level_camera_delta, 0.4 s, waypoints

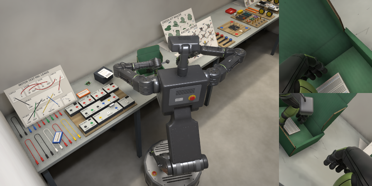R 306 1226 1576, 1 100 -1, -69 1 73, 76, tips 15 1 124, 21 92 126, 4 93 125, -13 93 121, -27 93 108. L 74 1325 1593, 1 100 0, 36 0 -93, 71, tips 15 -4 125, 21 -90 125, 4 -90 125, -12 -91 121, -28 -92 108. Base. Camera 2212, -2 69 72, 100 3 0

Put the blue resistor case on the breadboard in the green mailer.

R514473501500541500503t500498500i500501500m500501500r500501500l500502499 L487424488500497500502t501502500i500499500m500499500r500500500l501501500 B500500500
